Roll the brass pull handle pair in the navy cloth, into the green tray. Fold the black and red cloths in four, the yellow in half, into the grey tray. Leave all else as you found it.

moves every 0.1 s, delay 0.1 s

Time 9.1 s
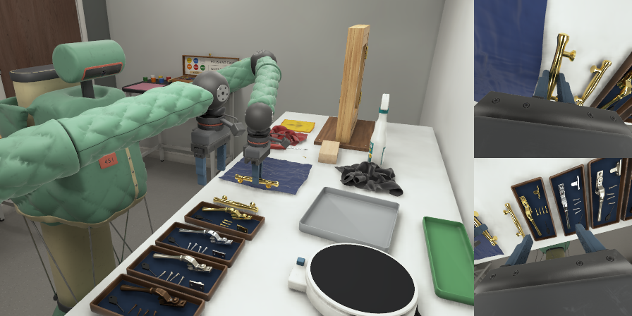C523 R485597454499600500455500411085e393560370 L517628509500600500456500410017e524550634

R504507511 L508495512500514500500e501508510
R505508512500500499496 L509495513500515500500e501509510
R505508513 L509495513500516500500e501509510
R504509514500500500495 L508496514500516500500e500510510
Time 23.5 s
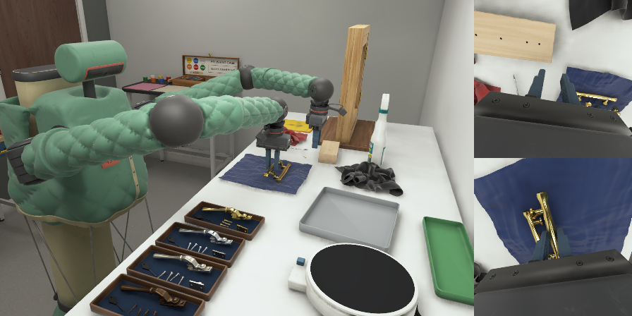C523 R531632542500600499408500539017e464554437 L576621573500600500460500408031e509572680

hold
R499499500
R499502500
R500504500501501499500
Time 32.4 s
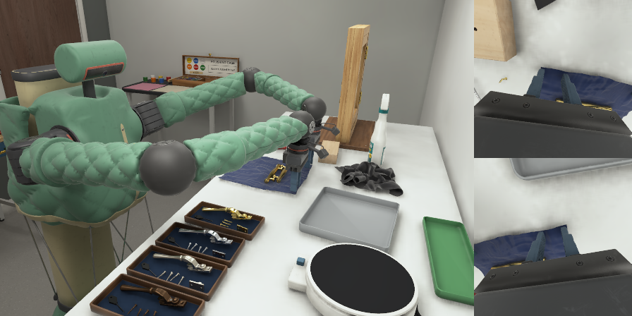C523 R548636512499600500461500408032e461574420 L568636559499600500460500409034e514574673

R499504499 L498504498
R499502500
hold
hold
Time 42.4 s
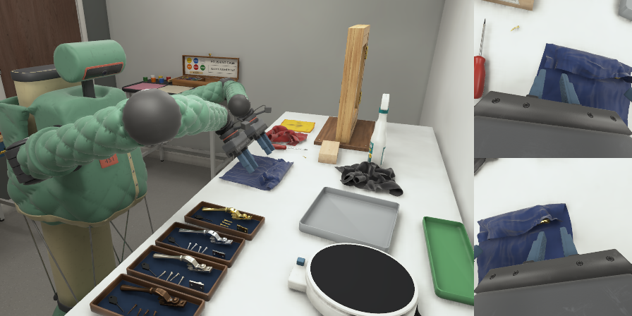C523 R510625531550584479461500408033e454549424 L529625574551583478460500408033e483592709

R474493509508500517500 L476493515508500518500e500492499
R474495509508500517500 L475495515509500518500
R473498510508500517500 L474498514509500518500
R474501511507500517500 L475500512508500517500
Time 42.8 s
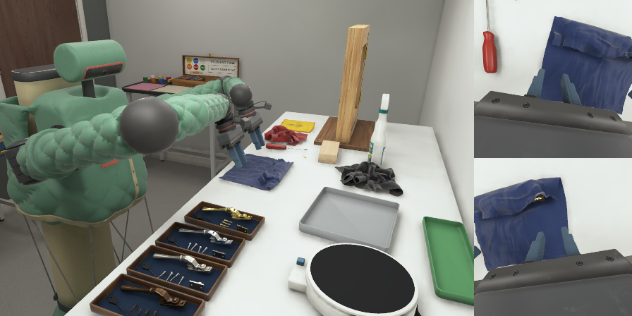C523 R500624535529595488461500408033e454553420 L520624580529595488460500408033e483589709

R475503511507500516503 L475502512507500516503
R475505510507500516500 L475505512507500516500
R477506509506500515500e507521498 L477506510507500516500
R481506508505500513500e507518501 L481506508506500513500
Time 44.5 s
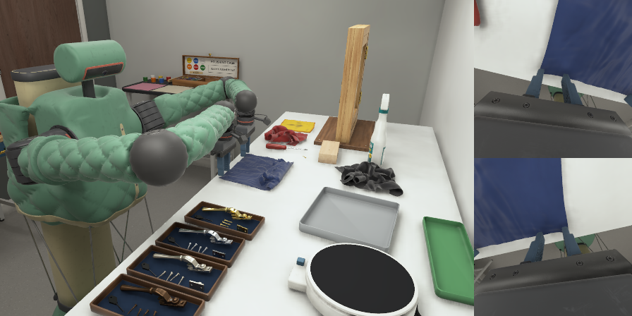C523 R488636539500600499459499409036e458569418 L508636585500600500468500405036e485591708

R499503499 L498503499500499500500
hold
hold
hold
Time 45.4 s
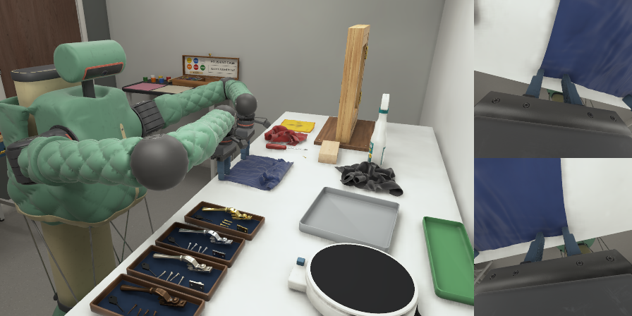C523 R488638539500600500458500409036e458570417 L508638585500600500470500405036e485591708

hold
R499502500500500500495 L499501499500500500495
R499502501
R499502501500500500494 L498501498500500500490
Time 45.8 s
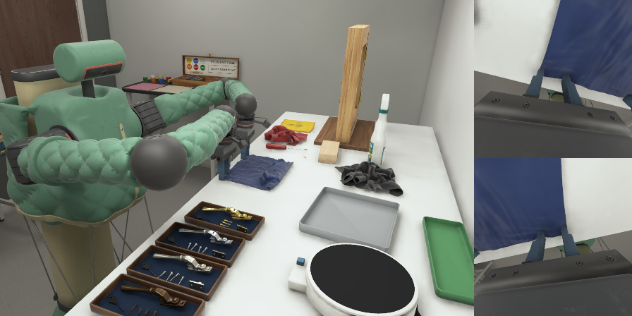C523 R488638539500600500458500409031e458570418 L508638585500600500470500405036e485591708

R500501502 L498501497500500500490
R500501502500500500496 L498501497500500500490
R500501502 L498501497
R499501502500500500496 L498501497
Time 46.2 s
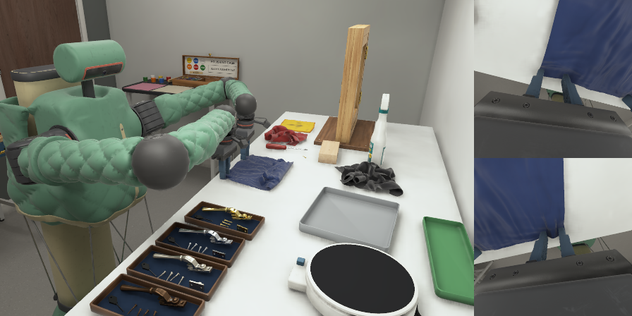C523 R489638540500600500458500409023e459570418 L508638584500600500470500405027e486591707

R499501502 L498501497501500500490
R499501502500500500496 L498501497
R500501502 L497500497500500500500
R500501502500500500496 L497501497500500500490
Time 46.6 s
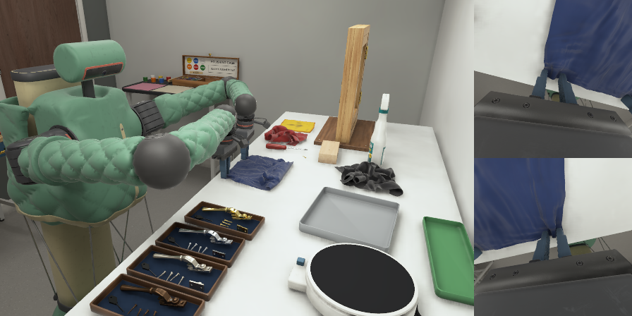C523 R489638541500600500458500409011e459570419 L507638583500600500470500405013e487590706

R499501503 L498501498500500500493
R499501502500500500494 L498501497500500500493
R499501502500500500494 L498501497500500500495
R499502502 L498500497
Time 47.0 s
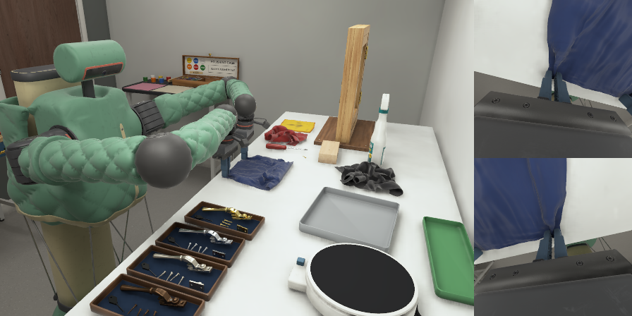C523 R490638542500600500458500409006e460570420 L507638582500600500470500405007e488590705

R499501502 L498501497
R499501502
L498501499
hold
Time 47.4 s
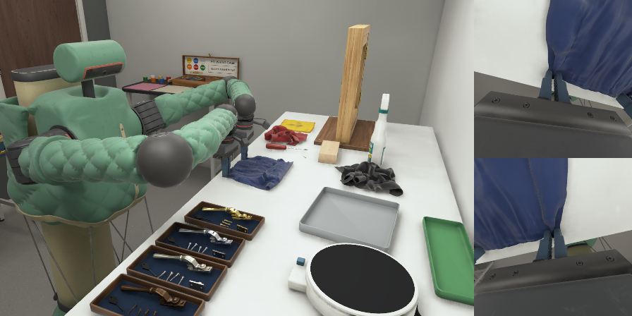C523 R490638542500600500458500409006e460570421 L507638581500600500470500405007e488589705

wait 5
R499496499 L498495500
R499490499 L499489499500501500500
R501481498501499500500 L501482499500502500500
R502475497 L502476498500502500500
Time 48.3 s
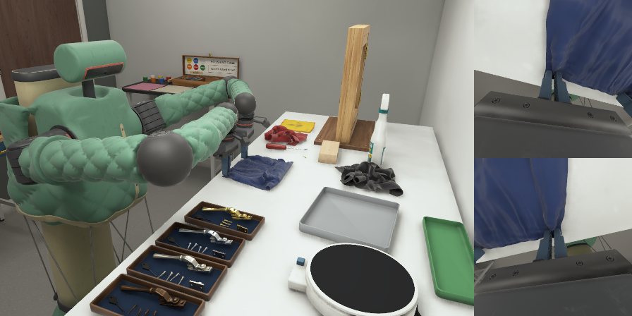C523 R490635542500600500459500409006e459569420 L507634581500600500468500405006e489588705

R503473496501499501500 L504474498500502501500
R505474496501499502500 L506473497501502502500
R507475496501499503500 L508475496501502503500
R509475495501500503500 L510475495502502503500
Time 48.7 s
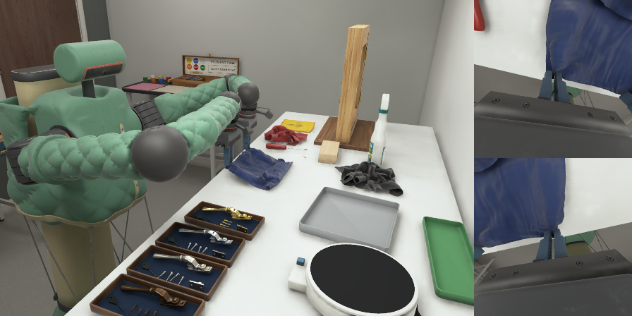C523 R493624541498600501460500408006e458566419 L510624580497600501466500406006e491585702

R510477494501500503500e499496500 L511477496502502503500
R512477493502499504500e499497500 L512477495502502504500
R513479492502499504500 L513479494501502504500e510487488
R514480491502500504500 L515480494502502504500
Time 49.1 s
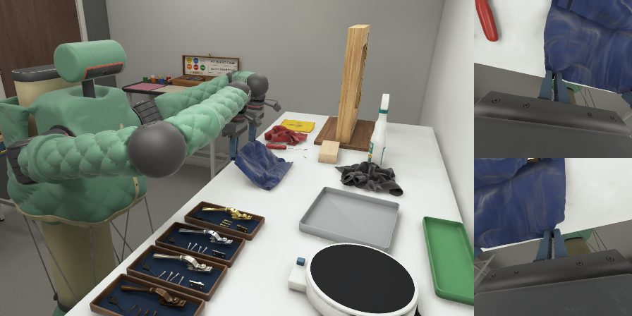C523 R498615538492600504460500408006e457563419 L516615578492600503463500407006e495580698

R516481491501500504500 L517481493502502503500
R517483491502500504500 L517483492502502503500
R518485491502500504500 L518485492502501504500
R519488490502500503500 L519488491502500504500
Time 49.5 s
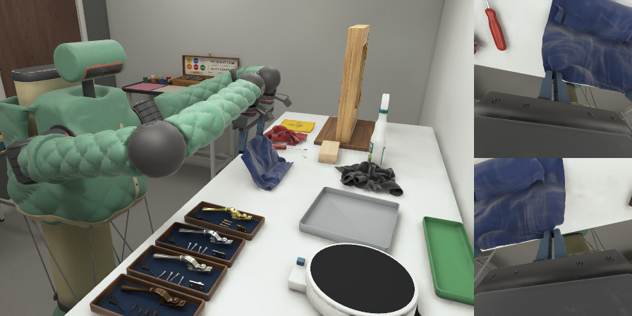C523 R506608534486599506460500408006e457564419 L523609575486599506461500408006e500575692

R519490490501500504500 L519490491502500504500
R520491490502500504500 L520491490502500504500
R521492490502500504500 L521492490502500504500e513491482
R522494490502500504500 L521494489502500504500e514492480
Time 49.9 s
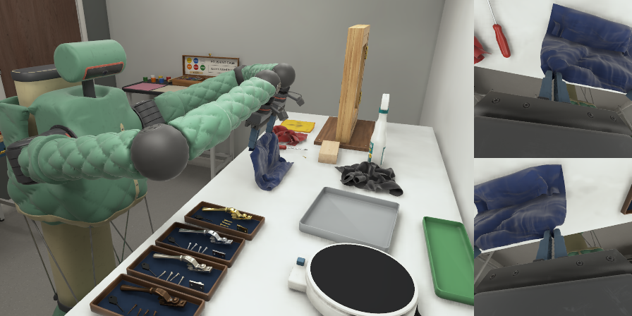C523 R516605530479597509460500408006e458566420 L534605571479597509461500408006e505572685

R521497490502500504500 L521496490502500503500e513493481
R521499490502500504500 L521499490502500504500
R521501489502500504500 L521501490502500504500
R522503490501500504500e509508511 L521503489502500504500
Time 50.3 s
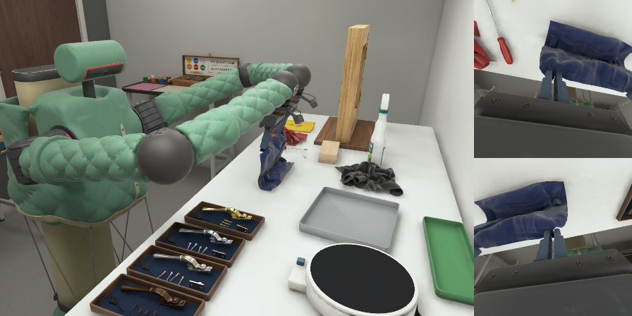C523 R525605526473596512460500408006e460569422 L543606567473596512461500408006e510569677

R521505490502500504500 L521504490502500504500
R519506491502500503500 L519505491502500504500
R519508490502500504500 L519508491502500504500
R519511491502500504500 L518510490502500504500
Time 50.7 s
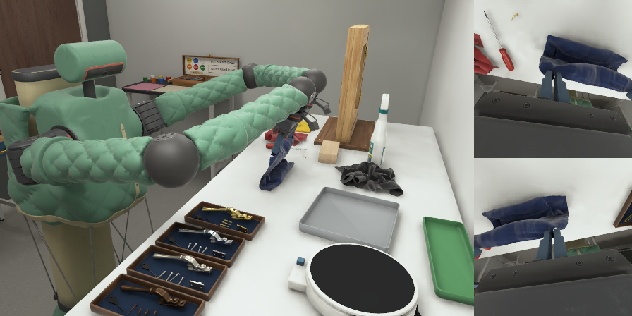C523 R533608522468594514460500408006e463573425 L551608564468594514461500408006e515569670

R517514491502500504500 L517513491502500504500e513502479
R515515492502500504500e509507513 L515514492502500504500e513503479
R514516493502500504500e508500514 L513516493502500504500e512505480
R513517494501500504500e509504515 L512518494502500503500
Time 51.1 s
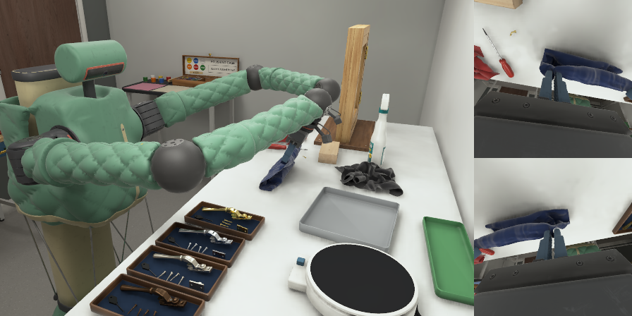C523 R541616519461591517460500408006e465574428 L558616560461591517461500408006e519570663

R511520494501500503500e510516512 L511519495501500503500
R510521495501500503500e509519511 L510521495501500503500
R507523496501500502500 L507522495501500502500
R505522497501500502500 L504521497501500501500
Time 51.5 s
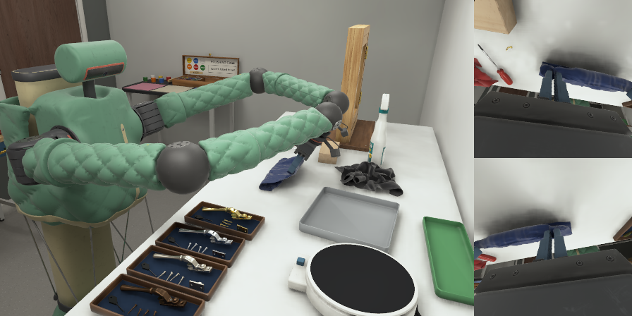C523 R545624517458589518460500408006e467579430 L563624558458589518460500408006e522573658

R502518498 L502517498501500501500
R500513499 L501513499
R499506499
L498501500
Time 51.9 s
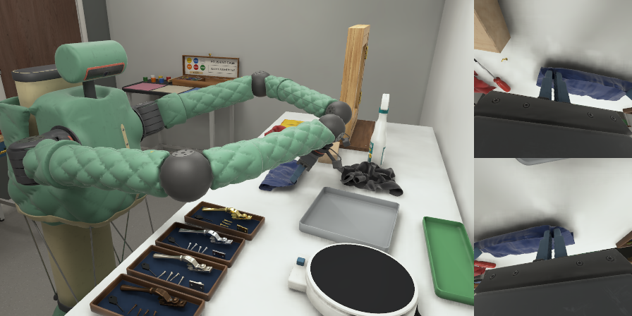C523 R546631517457588519460500408006e468583430 L564630558457588519460500408006e523575657

hold
hold
hold
R500502499 L500502499
R500506499 L501506499
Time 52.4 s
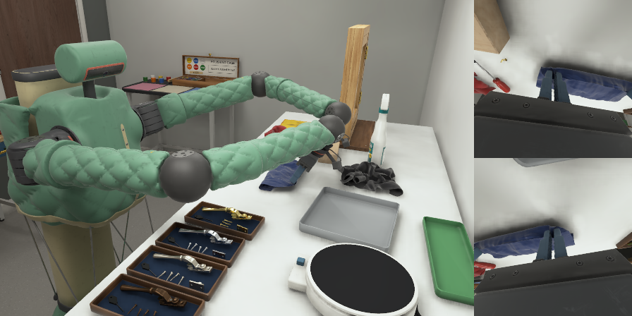C523 R546631517457588519460500408006e468584430 L563630558457588519460500408006e523575657

R501508499 L501508499
R501507499500500500505 L501507498500500500505
R500504499
R499500499500500500519 L499500499500500500520
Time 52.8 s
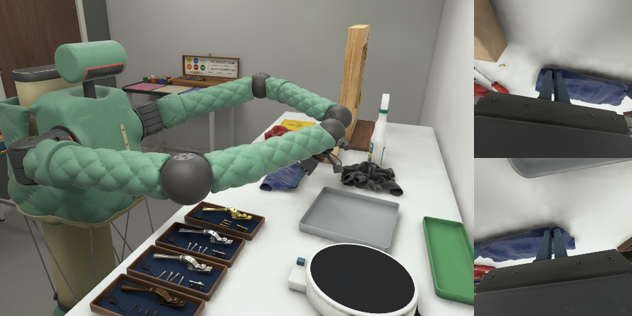C523 R547634516456588519460500408006e469586430 L565634558457588519461500408008e524577657

L498498500
R498498500
hold
hold
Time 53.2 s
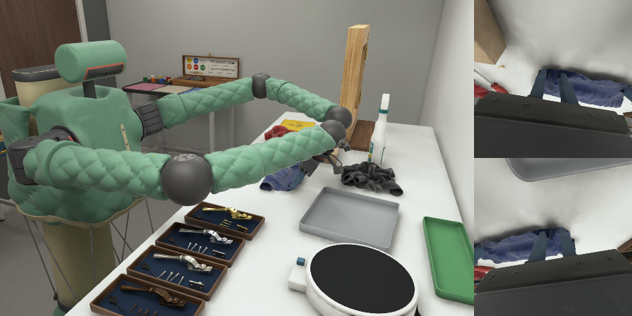C523 R547634516456588518460500408025e469586430 L564634558457588519461500408026e524577657

hold
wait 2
R506490497500500498500 L505490497499500498500e504496490
R512481494499500496500 L512481494498500496500
R509474492497500493500 L511475494497501494500
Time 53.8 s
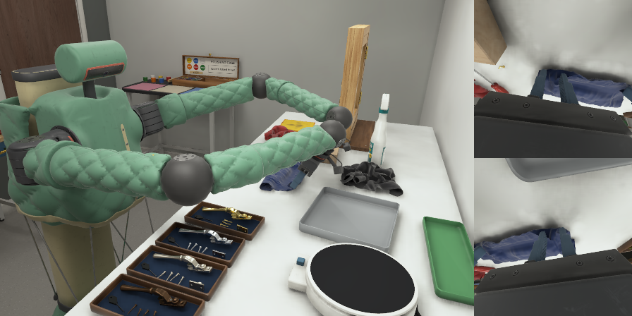C523 R549632516458589518460500408025e469583431 L566632557458589518461500408026e524575656

R501473491496500491505 L505476496496504492505
R491471487496500491500 L499478499495508491500
R482473482497500491508e485481480 L495480500494512490511
R477477477497500491500 L493485501495514491500
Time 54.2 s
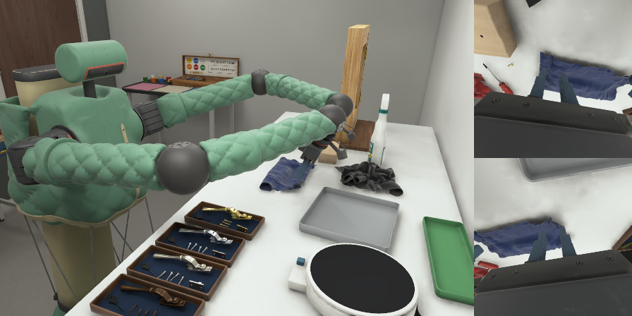C523 R548621510470594513460500408033e464574425 L568623556472595515451499413037e522572659

R475480474496500491500 L492488501495516492504e496498507
R476483475496499492500 L492491500496516493500e497499505
R477485477496499492503 L492493500496516494504e498501504
R478486476497499492500 L491495499496516495500e499504504
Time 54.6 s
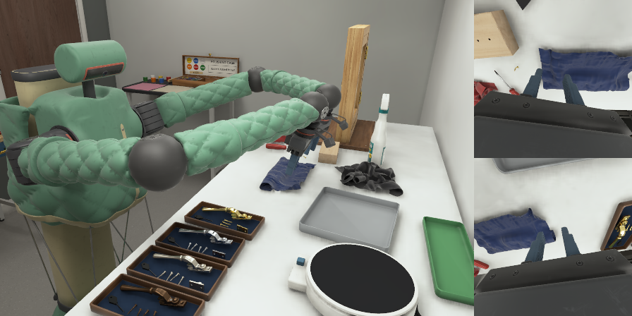C523 R539614501481598508461500408036e453567412 L565619556484598514435500424045e519571663

R478487475497499492500 L490495498495515496505e499503504
R478488475497499492500 L489495496495515496500
R478489474496498491500 L489496495495515497504
R478490474497497491500 L488496493496516497500
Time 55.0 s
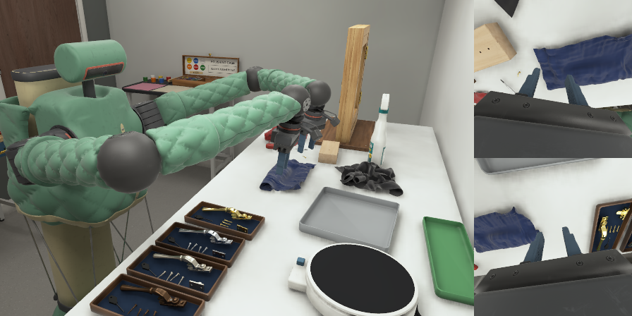C523 R531610491492600504462501407036e442563401 L562618555493599510420500441054e517572667

R478491474497497492503 L488497493496516497504
R477491473497497492500e473497478 L486497492495516498500
R477491473496497492500e472498478 L486497493495515499504
R476490472496496491500e469499477 L485497493496516499500
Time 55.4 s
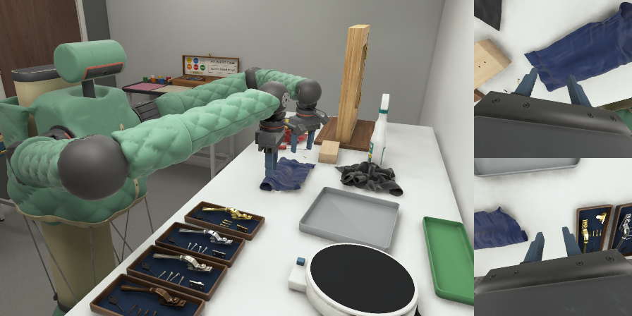C523 R522607480505600499467501406039e428561390 L557617552498600504408500460062e516573669

R476491472497496491500e469500478 L486497493497516499504
R476491471497497491500 L486497493498516499500
R475491471497498490500 L486498493498516499503
R474490472497498490500 L485500493498516499500e502501497
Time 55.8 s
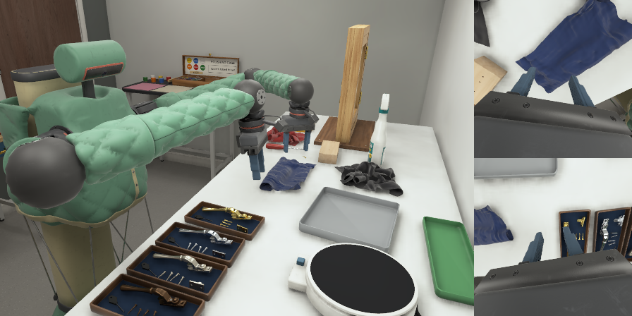C523 R513603468518598495471500404039e413560380 L552617549500600501402500482069e516574670

R474490471497497490500 L485502494499516500504e502500497
R474490471497497490500 L485502494500516500500
R473490470497498490500 L485504494500516500503
R473490470497498489500 L484506494499516500500
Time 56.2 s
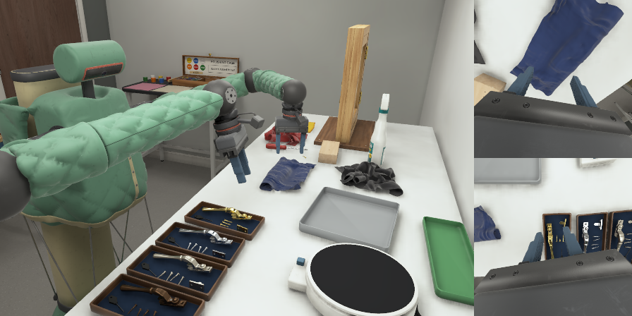C523 R502600456533594492475500403039e394563370 L546618547500600499400500506076e516574670

R472490468497497488500e450513481 L483508494500516500504
R471490468497497488500e446514482 L484509493500516500500
R471490469497498489500e449516485 L484508493501515500500
R476492474498498491500e457516489 L487507495501512500500
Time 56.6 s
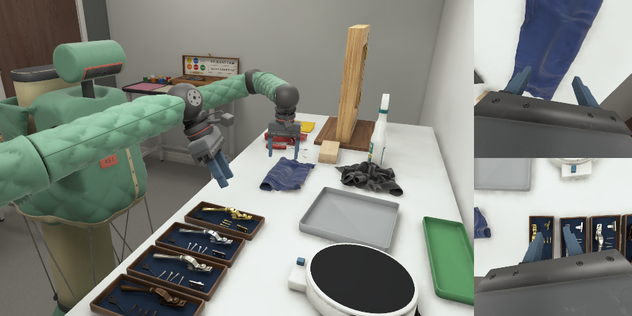C523 R491596443549587489479500402039e371568362 L540622544500600499404500529080e517576669

R482494481499499493500 L490505496501509500500
R491496491499499496500 L494503498500505500500
hold
R500498501
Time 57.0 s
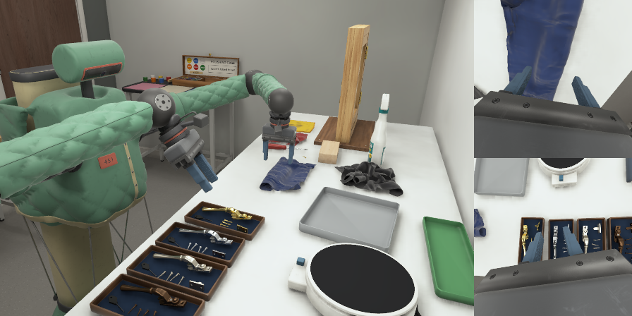C523 R485594436556582489481500402039e362571360 L536624543500600500408500539080e518576668

hold
hold
hold
L499498501
hold
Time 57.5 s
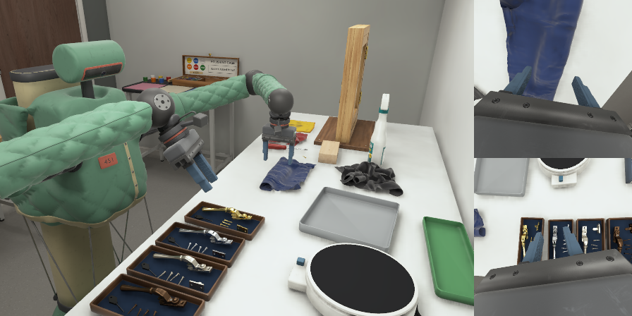C523 R485594436556582489481500402039e362571360 L536624543500600500408500539080e518576668

hold
R499499500
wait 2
L499501501
L499504501
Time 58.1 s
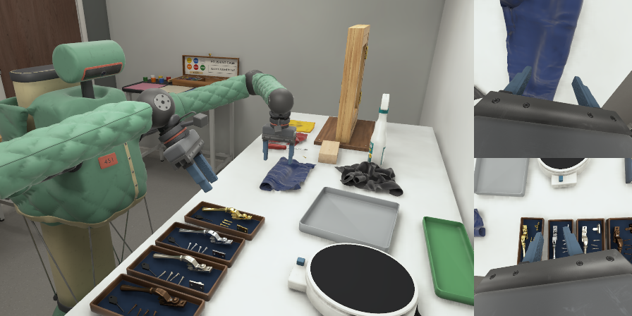C523 R485594436556582489481500402039e362571360 L536625543500600500408500539080e518576668

L499508501
L500509500500501500500
L500511500
L500510500500500500497
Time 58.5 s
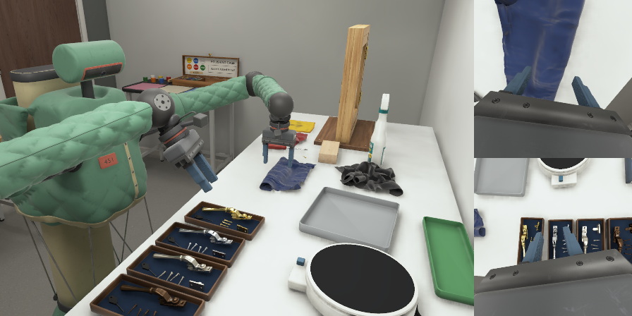C523 R485594436556582489481500402039e362571360 L537629543500600500408500540080e518578668

L499511501
L499511501e503503495
L499512501e503503495
L499510500e503503495
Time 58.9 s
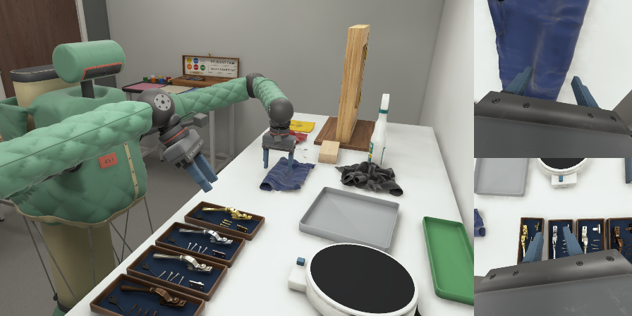C523 R485594436556582489481500402039e362571360 L537635543500600500408500540077e518580668

L499508500500500500500
L499505500
hold
L499500500
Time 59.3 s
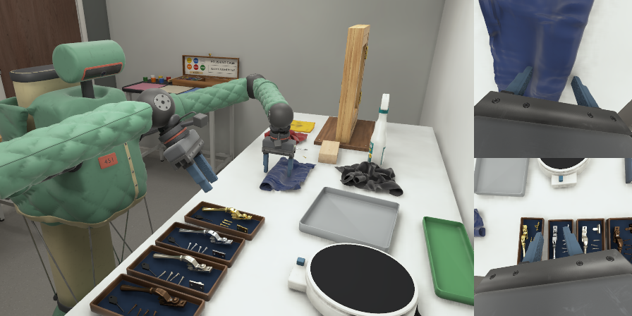C523 R485594436556582489481500402039e362571360 L537637543500600500408500540077e519581668

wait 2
L499499501500500500494
hold
L499499501500500500497
L499498500
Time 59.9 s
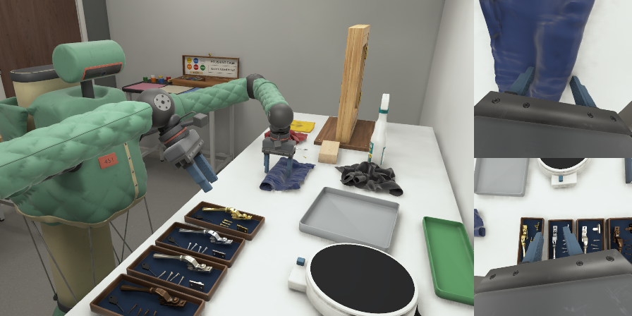C523 R485594436556582489481500402039e362571360 L537637543500600500408500540069e519581668

L499498500500500500494
hold
L499499500500500500497
hold
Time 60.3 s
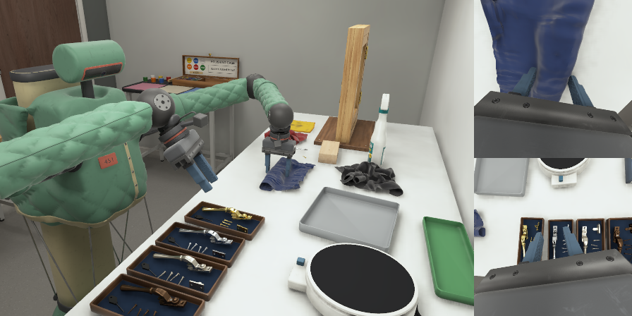C523 R485594436556582489481500402039e362571360 L537637543500600500408500540060e519581668

L499499500500500500494
hold
L499498501500500500497
hold
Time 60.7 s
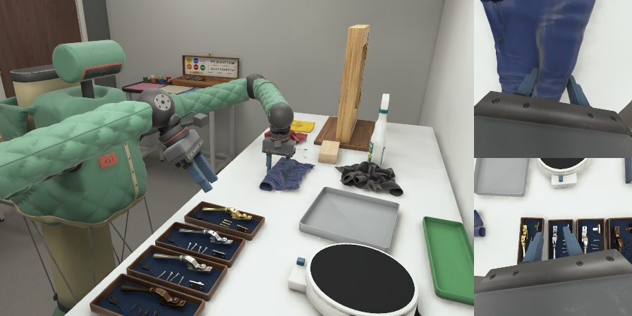C523 R485594436556582489481500402039e362571360 L537637543500600500408499540052e519581668

hold
L499499500
L499499500500500500494
hold
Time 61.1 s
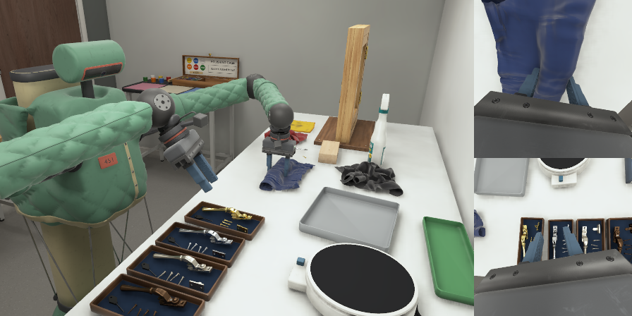C523 R485594436556582489481500402039e362571360 L537637543499600500408499540051e519581668

hold
hold
L499499500500500499494
hold
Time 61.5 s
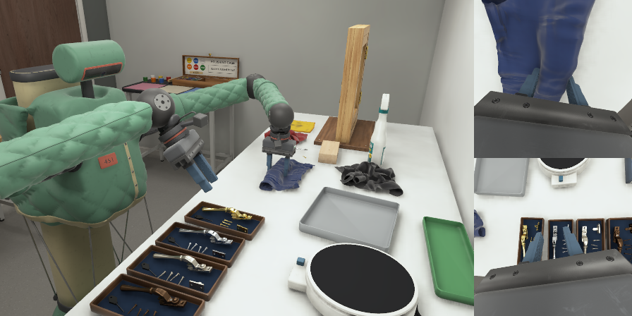C523 R485594436556582489481500402039e362571360 L537637543499600500408499540050e519581668

hold
hold
hold
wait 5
L500495500
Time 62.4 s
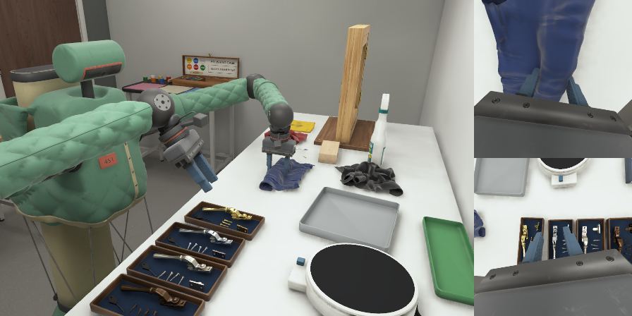C523 R485594436556582489481500402039e362571360 L537637543500600501408499540050e519581668

L500489500
L500480499
L499474498
L499471497500500500494
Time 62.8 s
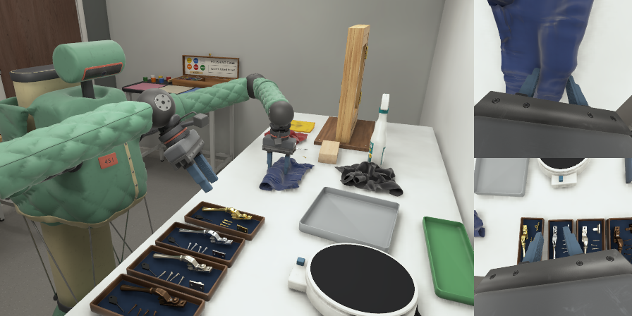C523 R485594436556582489481500402039e362571360 L537630543500600500408500540045e518579668

L500473497500500500494e502488492
L501480497
L500489499500500500493
hold
